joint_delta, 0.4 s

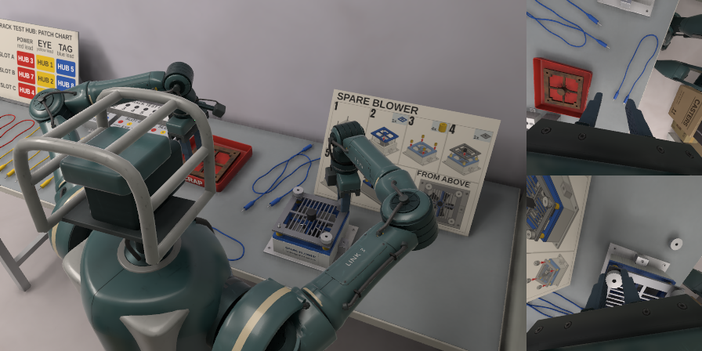R joints 103 16 -106 74 -75 81 100, 535 -63 105, 0 1 -100, -71 -70 -1, 24. L joints 128 63 -107 115 -68 98 -27, 379 279 223, 1 0 -100, -98 -22 -1, 42. Torso joints 365. Base. Camera -224 -486 968, 56 50 -66, 62 -78 -7

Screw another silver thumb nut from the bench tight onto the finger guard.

R522490460496535478954511 L499501499501499498500500 T501 B500500500
